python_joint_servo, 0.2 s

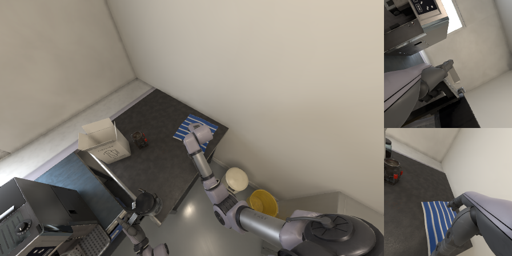R joints 16 -9 99 -18 -78 12, 558 -247 286, 2 -1 -100, 97 -25 2, 96, tips 15 -12 123, 26 105 125, 5 106 125, -11 40 66, -27 38 59. L joints -24 -9 80 -10 43 99, 386 182 223, 75 -62 23, -64 -77 2, 0, tips 65 -96 79, 22 -48 72, 5 -47 67, -12 -45 62, -30 -53 77. Torso joints 752. Base. Head -31 56. Camera 221 -37 963, 48 -29 -83, -52 -86 0
right.servo_j([0.279, -0.162, 1.733, -0.321, -1.355, 0.210])
right.gripper.move(0.096)
right.move_thumb(0.015, -0.012, 0.123)
right.move_index(0.026, 0.105, 0.125)
right.move_middle(0.005, 0.106, 0.125)
right.move_ring(-0.011, 0.040, 0.066)
right.move_little(-0.027, 0.038, 0.059)
left.servo_j([-0.411, -0.151, 1.401, -0.175, 0.752, 1.730])
left.gripper.move(0.000)
left.move_thumb(0.065, -0.096, 0.079)
left.move_index(0.022, -0.048, 0.072)
left.move_middle(0.005, -0.047, 0.067)
left.move_ring(-0.012, -0.045, 0.062)
left.move_little(-0.030, -0.053, 0.077)
torso.move(0.752)
base.move(0.000, 0.000, 0.000)
head.move(-0.544, 0.972)

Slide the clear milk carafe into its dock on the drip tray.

right.servo_j([0.279, -0.163, 1.732, -0.323, -1.353, 0.210])
right.move_thumb(0.015, -0.013, 0.123)
right.move_index(0.026, 0.106, 0.125)
right.move_little(-0.027, 0.037, 0.059)
left.servo_j([-0.434, -0.156, 1.471, 0.042, 0.717, 1.553])
left.move_index(0.022, -0.049, 0.067)
left.move_middle(0.005, -0.048, 0.063)
left.move_ring(-0.012, -0.045, 0.059)
left.move_little(-0.030, -0.052, 0.076)
head.move(-0.543, 0.973)
